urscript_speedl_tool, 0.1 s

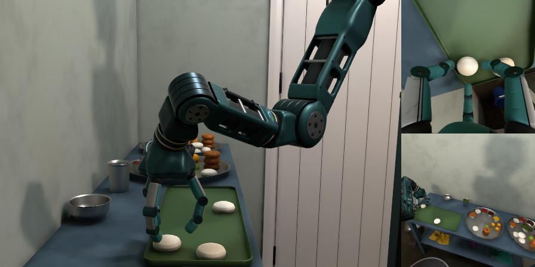R -57 276 715, 0 100 0, 60 0 -80, 61, tips 0 -39 152, 34 19 152, -34 19 153. Base. Camera 323, 0 15 99, 100 -1 0

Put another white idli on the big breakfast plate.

speedl(in_tool([-0.003, 0.010, 0.073, 0.00, 0.00, 0.00]), a=5)
rq_move(146)
set_thumb([0.000, 0.000, 0.000])
set_index([0.000, 0.000, 0.000])
set_middle([0.000, 0.000, 0.000])
set_base([0.000, 0.000, 0.00])
